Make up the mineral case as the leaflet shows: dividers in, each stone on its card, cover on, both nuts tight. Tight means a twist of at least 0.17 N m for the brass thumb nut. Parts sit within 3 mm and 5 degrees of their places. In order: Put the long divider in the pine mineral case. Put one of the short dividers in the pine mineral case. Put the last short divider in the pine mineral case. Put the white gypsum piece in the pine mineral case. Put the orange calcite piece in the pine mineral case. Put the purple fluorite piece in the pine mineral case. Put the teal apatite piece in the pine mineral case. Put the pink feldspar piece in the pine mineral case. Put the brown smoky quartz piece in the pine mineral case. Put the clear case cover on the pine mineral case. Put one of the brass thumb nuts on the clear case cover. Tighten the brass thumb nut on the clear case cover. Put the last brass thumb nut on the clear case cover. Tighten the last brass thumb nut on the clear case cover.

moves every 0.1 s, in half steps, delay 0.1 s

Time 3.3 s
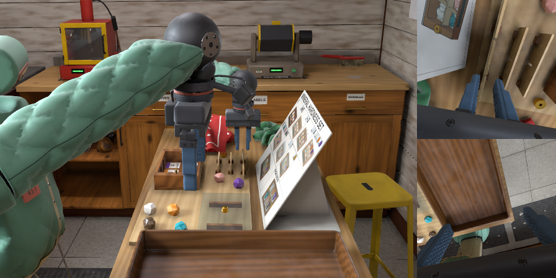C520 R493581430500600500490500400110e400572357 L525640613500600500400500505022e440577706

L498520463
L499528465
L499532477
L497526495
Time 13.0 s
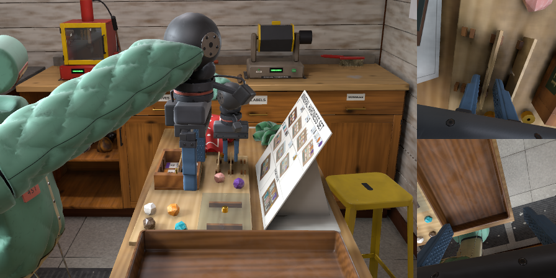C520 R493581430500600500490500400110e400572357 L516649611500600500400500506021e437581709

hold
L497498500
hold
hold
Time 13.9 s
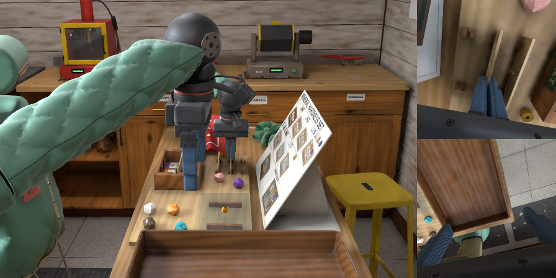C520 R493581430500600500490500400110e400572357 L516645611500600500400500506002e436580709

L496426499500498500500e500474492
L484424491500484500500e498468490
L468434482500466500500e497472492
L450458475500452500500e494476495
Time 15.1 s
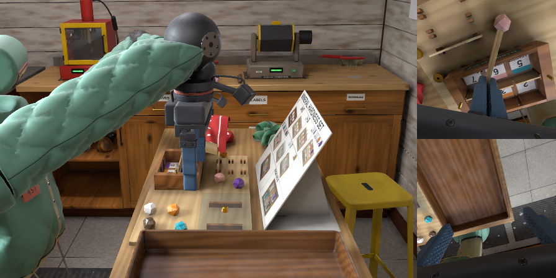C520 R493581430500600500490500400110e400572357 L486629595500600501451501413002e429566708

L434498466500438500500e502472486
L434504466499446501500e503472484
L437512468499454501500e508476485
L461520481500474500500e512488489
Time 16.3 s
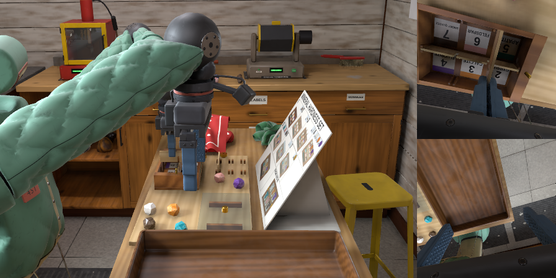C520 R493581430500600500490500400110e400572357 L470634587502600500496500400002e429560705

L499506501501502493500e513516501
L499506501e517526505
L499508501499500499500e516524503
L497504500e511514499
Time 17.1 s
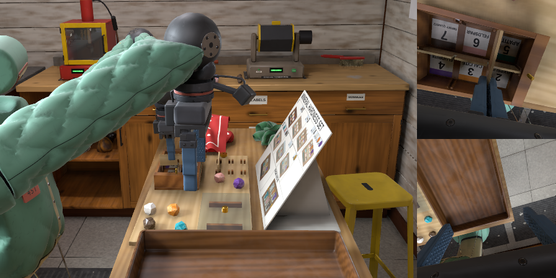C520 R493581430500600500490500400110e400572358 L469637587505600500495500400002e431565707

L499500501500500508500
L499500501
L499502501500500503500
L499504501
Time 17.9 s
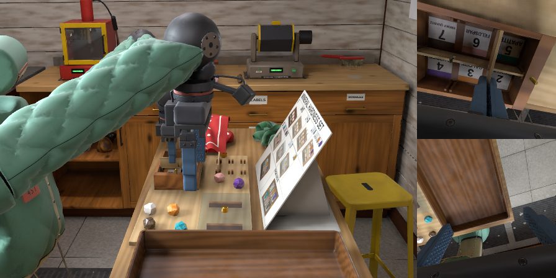C520 R493581430500600500490500400110e401572358 L470640587500600500495500400002e433567706

L499520501
L497520500
L497518500500500500500e512500492
L499514501
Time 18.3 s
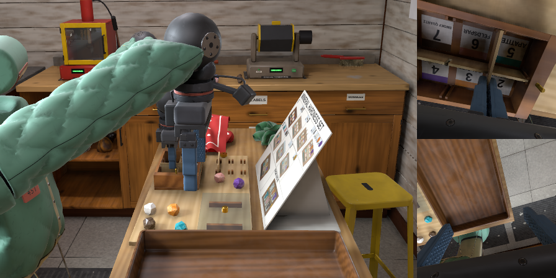C520 R493581430500600500490500400110e401572358 L470645587500600500495500400002e434568706

L499506501
L499502501
hold
hold
hold
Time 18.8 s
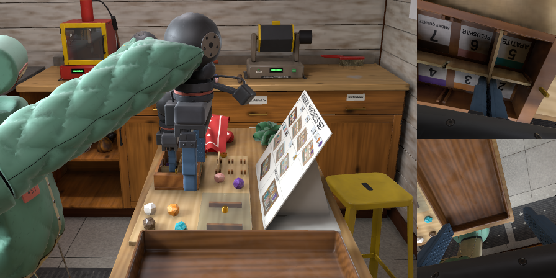C520 R493581430500600500490500400110e400572358 L470647587500600500495500400002e435568706

hold
hold
L499500501
hold
hold
L499500501500500500513
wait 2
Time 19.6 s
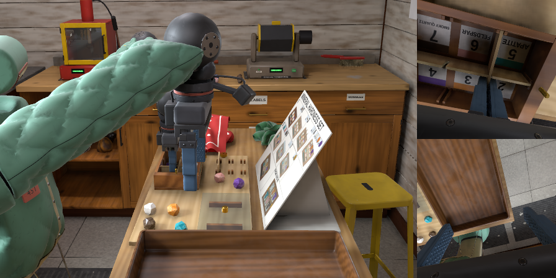C520 R493581430500600500490500400110e401572358 L470647587500600500495500400006e435568706

hold
hold
hold
L497482500
L497464500
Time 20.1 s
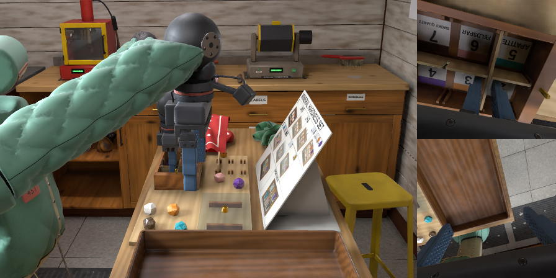C520 R493581430500600500490500400110e400572358 L470647587500600500495500400015e434568706

L499444501
L503430503500506500500e489480498
L525446520500536500500e489498506
L550466537500568500506e494520513
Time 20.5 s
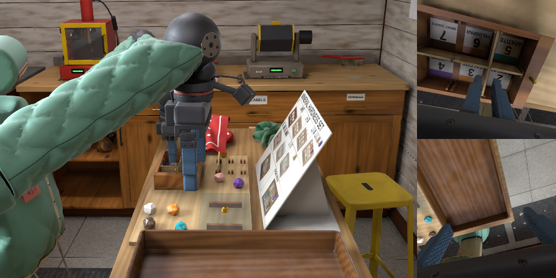C520 R493581430500600500490500400110e401572358 L471635587500600500490500400015e431566707

L558486546500578500500e498536517
L553496542500574500500e503532511
L550498540500574500500e505530510
L550498537501572499500e507526507
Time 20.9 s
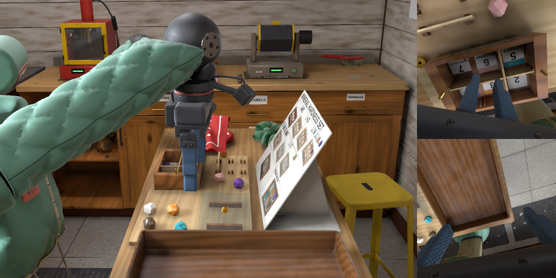C520 R493581430500600500490500400110e401572358 L483632596499600500438499422021e429573711

L547498537501572499500e506522505
L549498538501574499500e507520504
L552498538500570497500e507516501
L553500539500566500500
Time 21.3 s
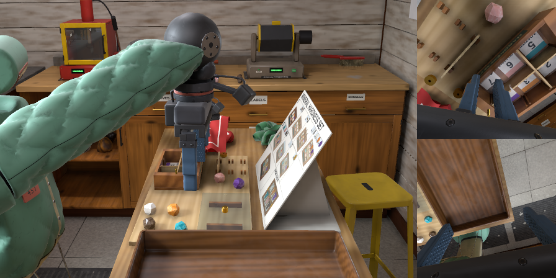C520 R493581430500600500490500400110e400571357 L494632604500600500406500465021e429578713

L550514540500558500500
L543530533501546499500
L525534520501526499500
L510530509
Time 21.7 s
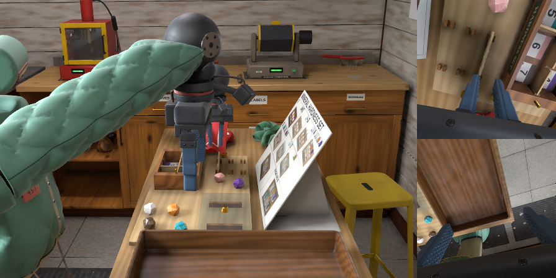C520 R493581430500600500490500400110e400572357 L505637612500600500400500504021e430583714

L499518501
hold
L499496499
hold
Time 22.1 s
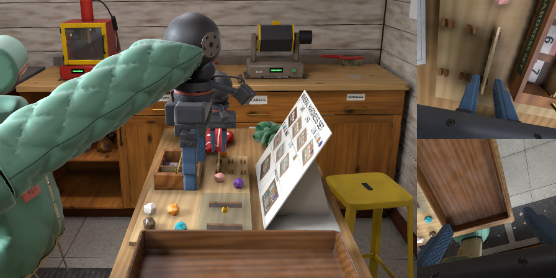C520 R493581430500600500490500400110e400572357 L506640612500600500400500505021e430584714

hold
hold
L497514497e509494492
L498530493499502499500
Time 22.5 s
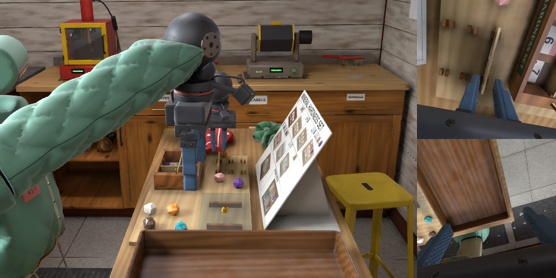C520 R493581430500600500490500400110e400572358 L506642612500600501400500505021e431584714

L500532494
L499528499500500500500
L497518500
L497508500
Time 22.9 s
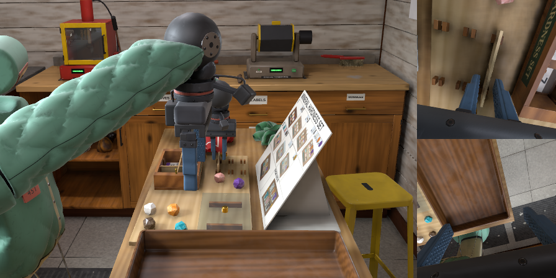C520 R493581430500600500490500400110e400572358 L506648611500600500400500506021e432585714

hold
hold
L497498500500500500478
hold
hold
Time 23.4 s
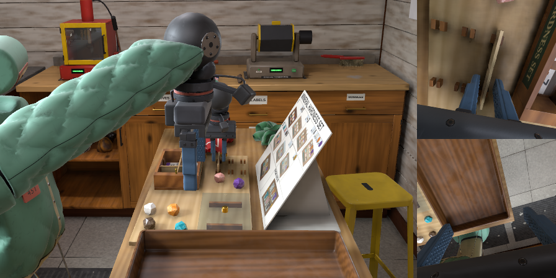C520 R493581430500600500490500400110e400572358 L506649611500600500400500506013e432586714

hold
hold
hold
L499482501
L499464501
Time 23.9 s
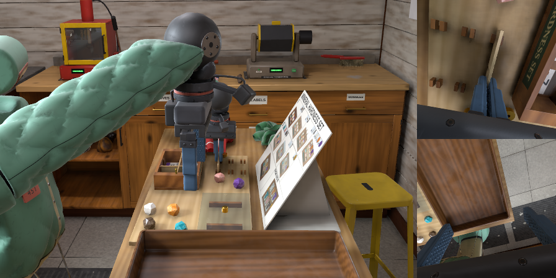C520 R493581430500600500490500400110e400572358 L506649611500600500400500506002e431586714

L499440499
L496426499500496500500e504472490
L484424497500478500500e498466490
L470436492500458500500
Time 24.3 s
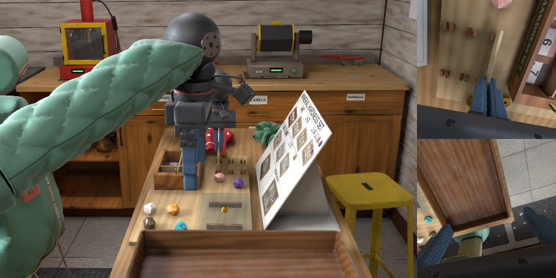C520 R493581430500600500490500400110e400572357 L505635611500600500400500502002e430581713

L455460487500440500500
L445484486500430500500e492490500
L443496486499426501500e489488501
L444496485499422501500
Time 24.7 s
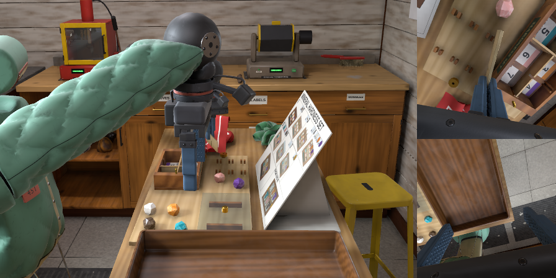C520 R493581430500600500490500400110e400572357 L496629609501600500410501457002e426578715

L444496485500420500500
L444498485500424500500e492492500
L441498485499424501500e489490501
L440498484499426501500e490490502
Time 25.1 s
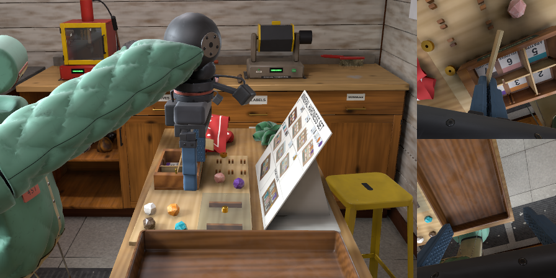C520 R493581430500600500490500400110e401572358 L484629605501600500448501414002e422577716

L440504484500434500500e493492502
L444512485500444500500e495496503
L463520491499466501500e500502500
L481524497499484501500
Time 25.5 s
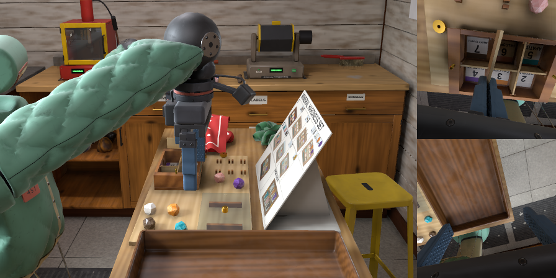C520 R493581430500600500490500400110e401572357 L472631602501600500491500400002e419577717

L493518499
hold
hold
hold
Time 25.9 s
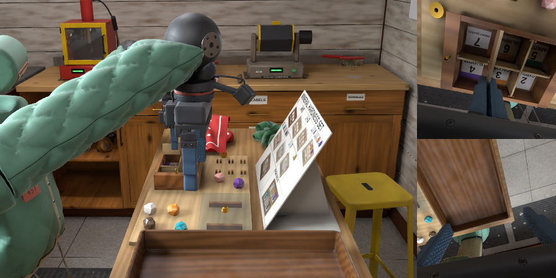C520 R493581430500600500490500400110e401572358 L471634602500600500495500400002e419578717

L497496500
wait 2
L499496499
hold
L497498500
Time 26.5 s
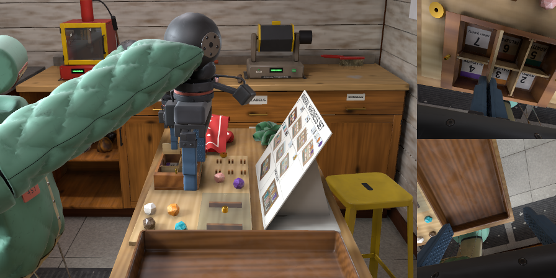C520 R493581430500600500490500400110e401572358 L470634602500600500495500400002e420577717

hold
hold
L497502500500500497500
L497506500500500494500
L499508501500500492500
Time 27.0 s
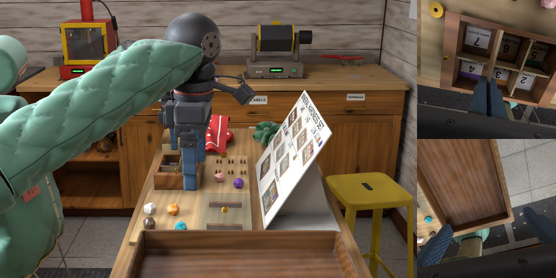C520 R493581430500600500490500400110e401572358 L470635602502600500495500400002e419578718

L499506501
L497506500500500497500
L499506499
L497504500
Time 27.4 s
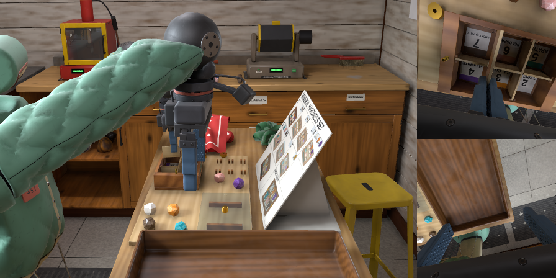C520 R493581430500600500490500400110e401572358 L470637602505600500495500400002e419579718

L494502500
hold
hold
L497498500500500506500
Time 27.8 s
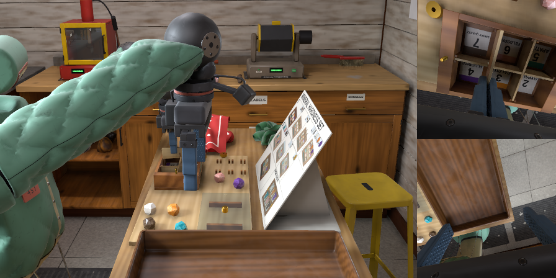C520 R493581430500600500490500400110e401572358 L470637602505600500495500400002e419580718

L497500500500500508500
hold
L499500501500500503500
L499504501
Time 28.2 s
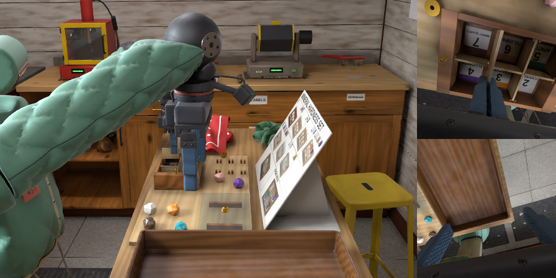C520 R493581430500600500490500400110e401572358 L470638602501600500495500400002e420579718

L499508501
L499514499
L499518499
L499518501
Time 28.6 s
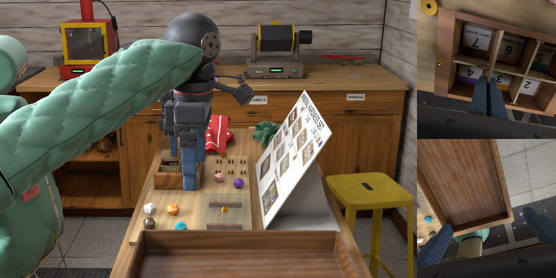C520 R493581430500600500490500400110e401572358 L470641602500600500495500400002e421580718

L499520501e508500497
L497520500
L497518500
L499514501
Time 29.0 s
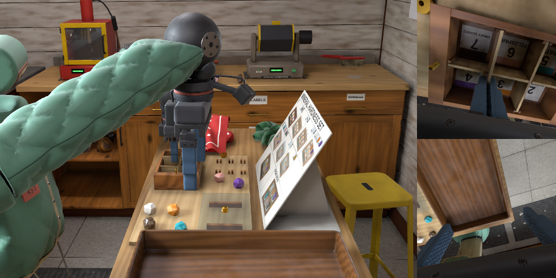C520 R493581430500600500490500400110e400571357 L470646602500600500495500400002e421581718

L499508501e511512497
hold
hold
hold
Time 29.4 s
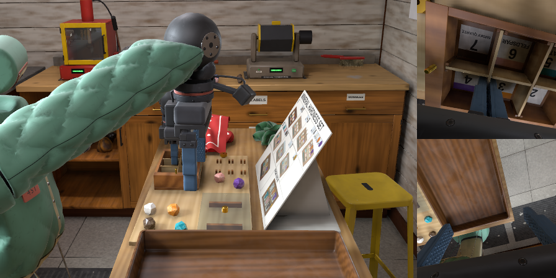C520 R493581430500600500490500400110e401572357 L470647602500600500495500400002e422583718

L499500499500500500513
hold
hold
hold
L499496501
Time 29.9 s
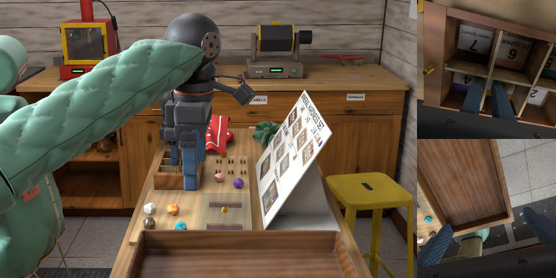C520 R493581430500600500490500400110e401572358 L470647602500600500495500400015e422583718

hold
hold
hold
L497482500
L497464500
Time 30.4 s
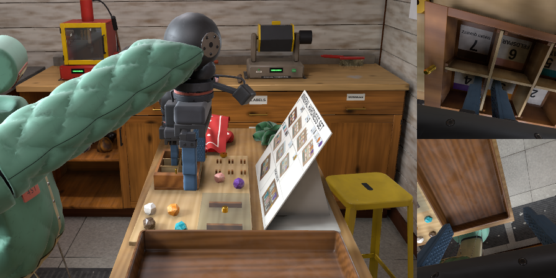C520 R493581430500600500490500400110e401572358 L470646602500600500495500400015e422583718

L497442500
L495428493500502500500
L490442454500514500500e535442464
L484468413500526500532e570420436
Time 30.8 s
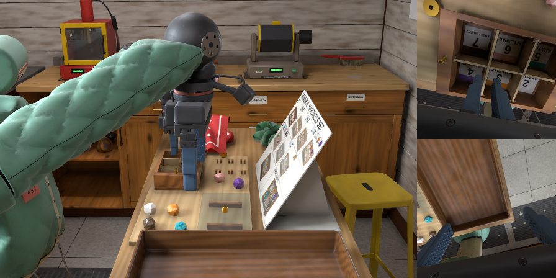C520 R493581430500600500490500400110e400572357 L470634600500600500493500400015e423576715

L481488400500530500500e582424423
L480496402500532500500e580434422
L480498405500534500500e582442417
L479498406500534500500e580448413
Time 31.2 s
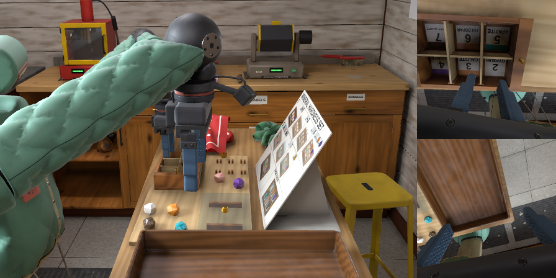C520 R493581430500600500490500400110e401572358 L466632579500600501471501404048e440560698

L481500410499534501500e574458414
L482500409497536500500e573466412
L482498409497534500500e571470408
L480498408499532501500e568472403
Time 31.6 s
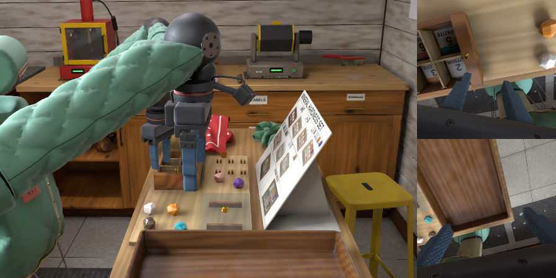C520 R493581430500600500490500400110e400571357 L462632559500600501447501415047e455550679

L480500405500532500500e568474394
L482504409499528499500e561484399
L483520420497522500500e557494406
L486536437497516500500
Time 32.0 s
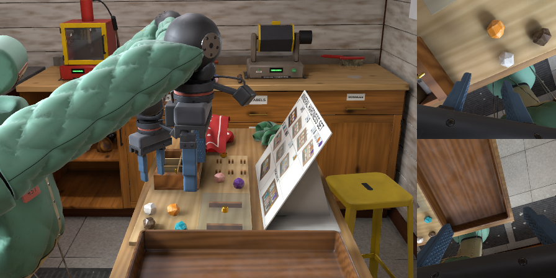C520 R493581430500600500490500400110e401571358 L459633538500600501429501429047e467545657

L492540466
L495534488
L497518500
hold
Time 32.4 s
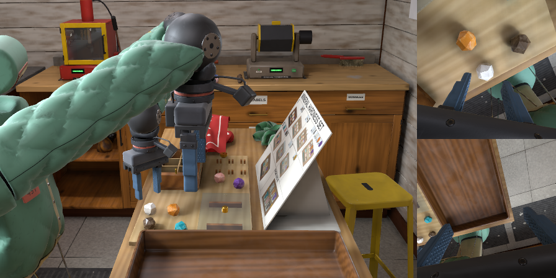C520 R493581430500600500490500400110e401571358 L457641531500600500426500433047e472547650

hold
hold
hold
hold
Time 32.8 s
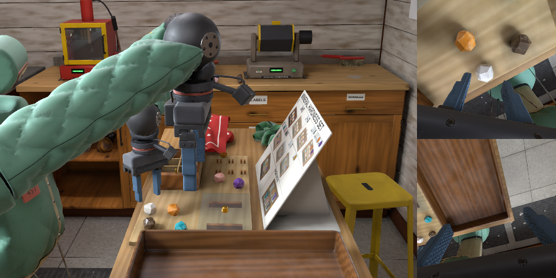C520 R493581430500600500490500400110e400571358 L457642531500600500426500433047e472547650

hold
L499498504
hold
hold
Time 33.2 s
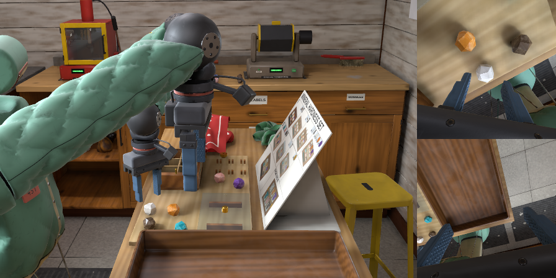C520 R493581430500600500490500400110e401571358 L457642531500600500426500433047e472547650

hold
L500508503500506500500
L499518504500510500500
L499528504500508500500
L500532506500506500500
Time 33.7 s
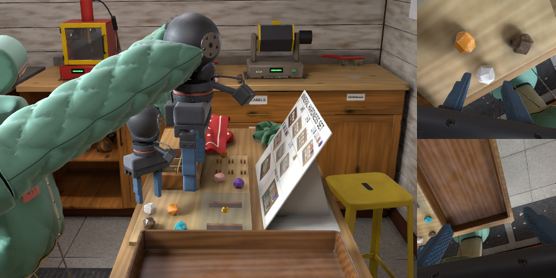C520 R493581430500600500490500400110e401571358 L458645531500600500423500436047e474550650

L499528504500504500500e514516491
L499520501
L497510500
L497506503
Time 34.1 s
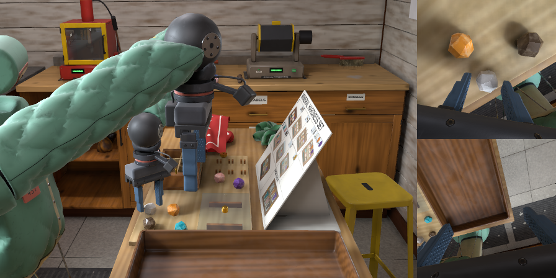C520 R493581430500600500490500400110e401571358 L458651532500600500422500438047e476552648

hold
hold
L499496501500500500460
L499496501500500500460
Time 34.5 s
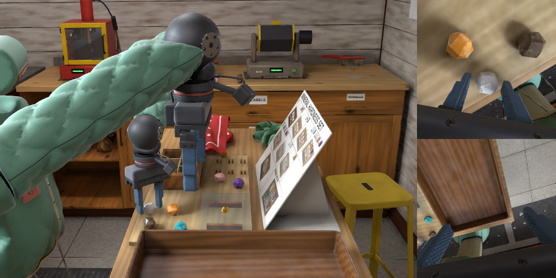C520 R493581430500600500490500400110e401571358 L458651532500600500422500438047e476552648

L499498501499500499460
hold
L499498501500500500490
L499498501500500500490
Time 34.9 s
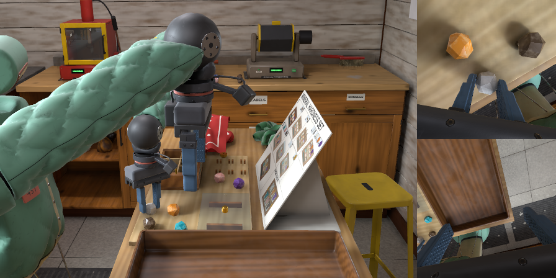C520 R493581430500600500490500400110e401571358 L458651532500600500422500438032e476552648

L499498501500500500490
hold
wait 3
L499482501
L499464501
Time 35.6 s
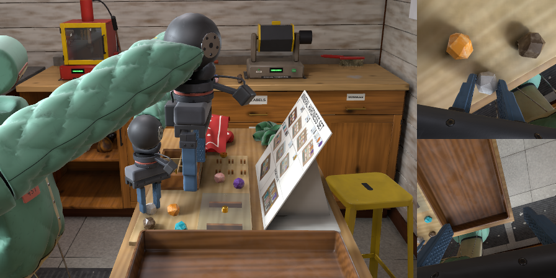C520 R493581430500600500490500400110e401571358 L458651532500600500422500438032e476551649

L496442502
L498424506e477476517
L501424523e467480537
L507434546500498500500e462496560
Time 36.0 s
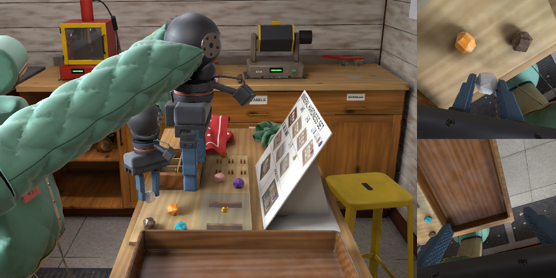C520 R493581430500600500490500400110e401571358 L458638532500600500422500438032e469546654

L512460577500496500500e458518583
L514482598500496500500e455534602
L516496608500496500500e449548605
L518500609500496500500e442554607
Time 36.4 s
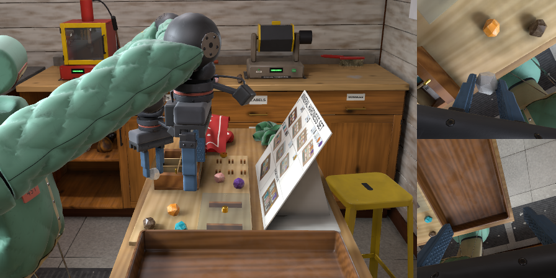C520 R493581430500600500490500400110e401571358 L461631550500600499423500436032e458552677

L516500605503496500500e442554598
L516500600503496500500e441554587
L513506584e449552572
L511514569501498499500e461550559
